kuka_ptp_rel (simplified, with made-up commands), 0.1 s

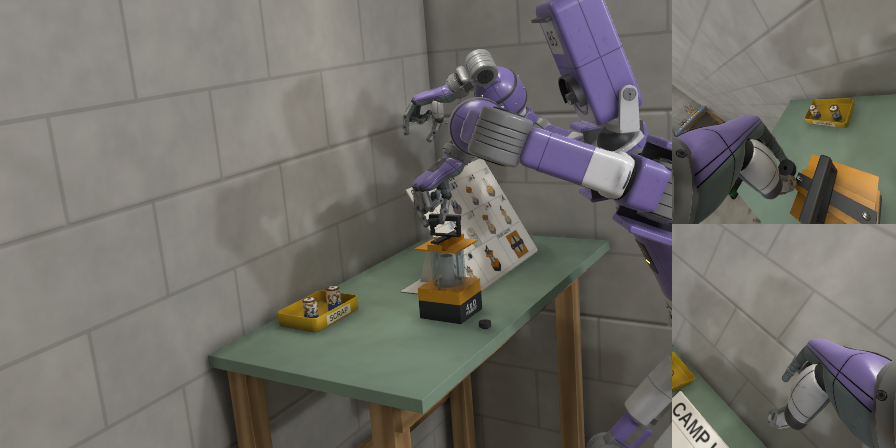R joints 114 79 -36 119 -115 98 -136, 465 -395 381, 32 -11 -94, 89 -30 34, 28, tips 16 17 124, 15 77 126, 6 44 74, -10 40 66. L joints 144 6 -92 102 79 -99 110, 468 -76 233, 0 1 -100, -95 -30 0, 10, tips 15 -30 124, 15 -64 125, 6 -45 63, -10 -43 56. Torso joints 389. Base. Camera 588 1597 643, 5 -97 -23, -99 -3 -11

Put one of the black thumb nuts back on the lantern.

R: PTP_REL {A1 -0.03, A2 0.08, A3 0.01, A4 -0.01, A5 0.04, A6 -0.07, A7 -0.02}
R: GRIP(28.0)
L: PTP_REL {A1 -0.55, A2 -0.16, A3 -0.30, A4 0.16, A5 -0.45, A6 0.14, A7 0.68}
L: GRIP(0.0)
